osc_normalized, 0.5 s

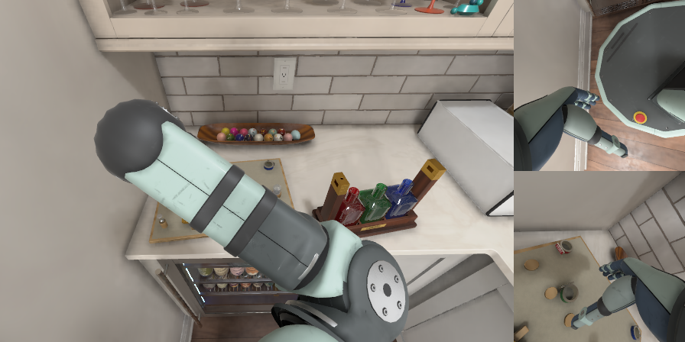R 568 -334 1024, 0 -1 -100, 82 -57 1, 81, tips 12 -11 103, 18 89 104, 4 90 105, -10 90 102. L 27 189 481, -61 0 -79, -79 0 61, 81, tips 13 10 103, 18 -89 104, 3 -89 105, -11 -90 102. Base. Head -52 45. Camera 103 -64 1563, 43 -55 -71, -79 -61 0

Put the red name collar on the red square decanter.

[0.012, 0.008, -0.107, 0.019, -0.002, 0.000, -1.00, 0.000, 0.000, 0.000, 0.000, 0.000, 0.000, 0.000, 0.000, 0.000, 0.000, 0.000, 0.000, 0.000, 0.000, 0.000, 0.000, 0.000, 0.000, -1.00, 0.000, 0.000, 0.000, 0.000, 0.000, 0.000, 0.000, 0.000, 0.000, 0.000, 0.000, 0.000, 0.000, 0.000, 0.000, 0.000, 0.000]
